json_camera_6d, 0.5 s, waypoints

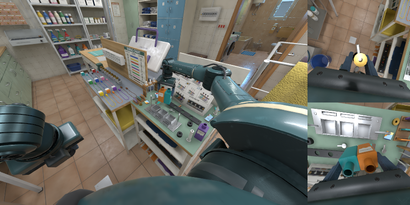R 85 -74 752, -1 76 65, -88 -31 35, 95. L -264 147 311, -31 51 80, 67 -48 56, 33. Base. Head -36 40. Camera 574, 0 -76 -65
{"right": {"position": [0.085, -0.074, 0.752], "rotation": [-0.470, 0.567, -0.677, -0.882, -0.312, 0.352], "gripper": 0.095}, "left": {"position": [-0.264, 0.147, 0.311], "rotation": [-0.671, -0.714, 0.198, 0.675, -0.478, 0.562], "gripper": 0.033}, "base": [0.000, 0.000, 0.000], "head": [-0.620, 0.701]}

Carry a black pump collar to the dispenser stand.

{"right": {"position": [0.085, -0.073, 0.752], "rotation": [-0.735, 0.429, -0.525, -0.678, -0.478, 0.559], "gripper": 0.091}, "left": {"position": [-0.264, 0.147, 0.310], "rotation": [-0.665, -0.718, 0.208, 0.684, -0.472, 0.557], "gripper": 0.024}, "base": [0.000, 0.000, 0.000], "head": [-0.608, 0.700]}
